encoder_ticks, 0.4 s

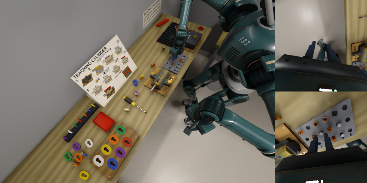R joints 111 33 -127 120 -87 60 126, 366 -130 64, 0 0 -100, -71 -70 0, 21. L joints 107 87 -91 114 -83 104 -122, 351 421 215, 0 0 -100, 50 -86 0, 36. Torso joints 384. Base. Camera 556 572 823, 9 -46 -88, -100 -7 -7
3307,2421,601,3419,1059,2725,3486,21,3261,3038,1012,3342,1105,3231,658,36,384,0,0,2048

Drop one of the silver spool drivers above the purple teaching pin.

3281,2421,603,3413,1032,2723,3496,21,3261,3038,1012,3342,1105,3231,658,36,385,0,0,2048
